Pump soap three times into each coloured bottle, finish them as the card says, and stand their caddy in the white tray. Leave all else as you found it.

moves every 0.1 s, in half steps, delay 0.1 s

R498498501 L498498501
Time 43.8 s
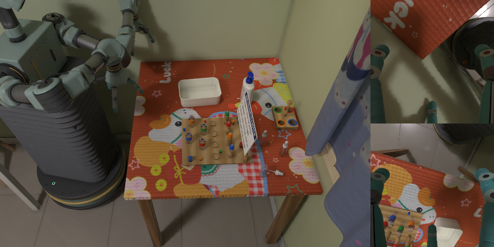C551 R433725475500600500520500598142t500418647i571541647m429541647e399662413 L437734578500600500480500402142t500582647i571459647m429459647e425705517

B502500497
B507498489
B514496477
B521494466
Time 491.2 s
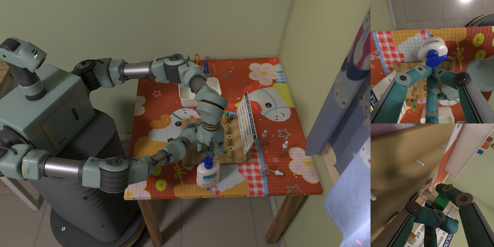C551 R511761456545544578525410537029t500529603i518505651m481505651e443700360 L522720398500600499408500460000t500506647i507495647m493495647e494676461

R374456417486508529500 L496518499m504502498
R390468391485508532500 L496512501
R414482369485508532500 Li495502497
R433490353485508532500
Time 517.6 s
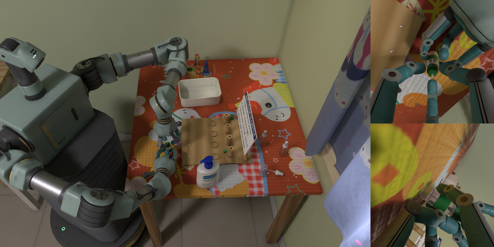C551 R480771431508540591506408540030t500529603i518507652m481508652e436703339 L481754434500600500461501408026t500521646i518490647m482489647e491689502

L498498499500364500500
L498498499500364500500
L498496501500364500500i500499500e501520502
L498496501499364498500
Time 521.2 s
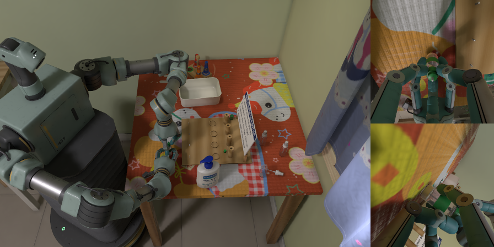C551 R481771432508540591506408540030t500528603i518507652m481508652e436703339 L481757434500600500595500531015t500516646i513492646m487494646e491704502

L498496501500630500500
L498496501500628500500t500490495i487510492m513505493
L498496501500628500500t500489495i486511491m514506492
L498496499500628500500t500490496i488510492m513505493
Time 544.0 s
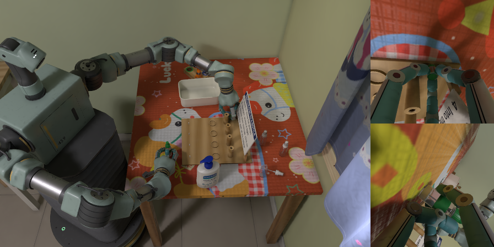C551 R481771432509540591506408540027t500529603i517507652m483505651e436703339 L554769482520597487573494568014t500515646i513493646m487493646e480703525

hold
hold
L494486502
L491466505
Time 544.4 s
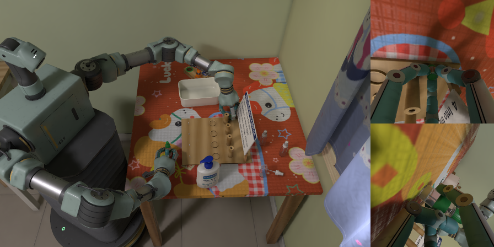C551 R481771432509540591506408540027t500529603i517507652m483505651e436703339 L554769482520597487573494568013t500515646i513493646m487493646e480703525

L488442508
L484426509
L475420506
L465422496501500502500
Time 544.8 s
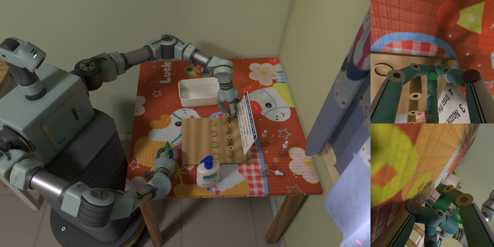C551 R481771432508540591506408540027t500529603i517507652m483505651e436703339 L552760483521597487573494568013t500515646i513493646m487493646e478699528

L442430476
L415444448501500504500
L389458425504500505500i482509489m517511489
L375470412504500505500
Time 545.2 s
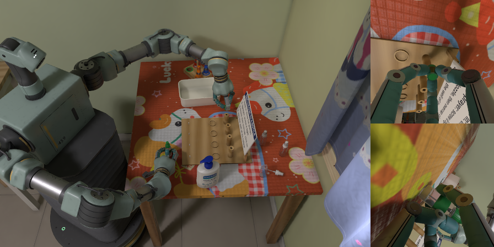C551 R481771432508540591506408540027t500529603i517507652m483505651e436703339 L544750480520597487573495568013t500515646i513493646m487493646e476696531

L369476406504500505500
L368480404504500505500
L368482402504500507500e526490469
L368482402
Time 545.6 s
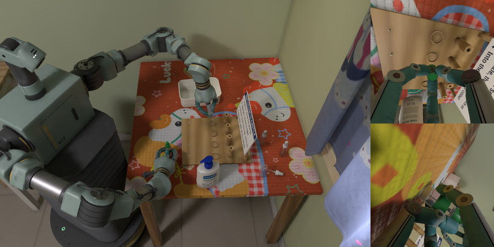C551 R481771432509540591506408540027t500529603i517507652m483505651e436703339 L520745463517598489573495568013t500515646i513493646m487493646e477695529

L368480404502500508500
L368482404502500508500
L373484407
L378490409504500505500
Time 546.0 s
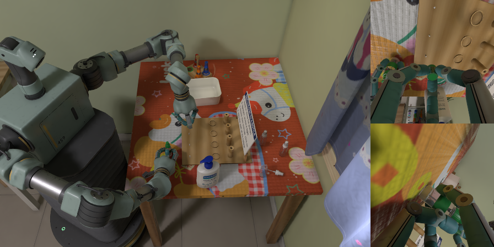C551 R481771432509540591506408540027t500529603i517507652m483505651e436703340 L501743448514599491573496568013t500515646i513493646m487493646e482693522

L398500424504500505500
L425514445
L455518468501500504500
L477512486
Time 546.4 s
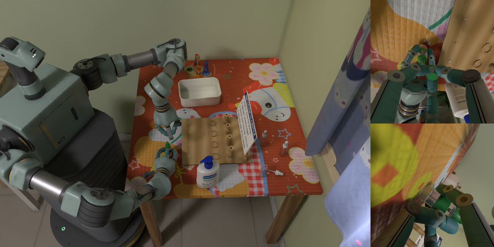C551 R481771432509540591506408540027t500529603i517507652m483505651e436703340 L483743435512599493573496568013t500515646i513493646m487493646e490694506

hold
hold
hold
hold
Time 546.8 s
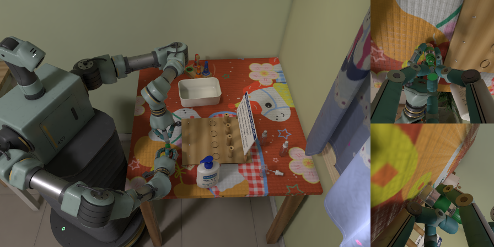C551 R481771432509540591506408540027t500529603i517507652m483505651e436703340 L481745433511599493573497568013t500515646i513493646m487493646e491695504

hold
hold
L498508499
L496516499t500481489i475514482m525515481e500506500
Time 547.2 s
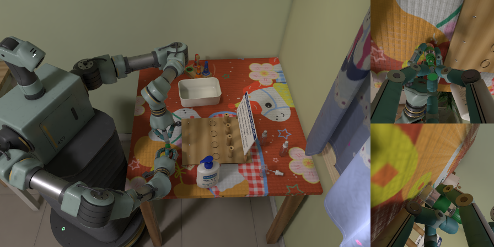C551 R481771432509540591506408540027t500529603i517507652m483505651e436703340 L481745433511599493573497568013t500515646i513493646m487493646e491695504

L496522501t500480488i474515481m526516480
L496522501t500479488
L498520501i473515480m526516480
L498520499
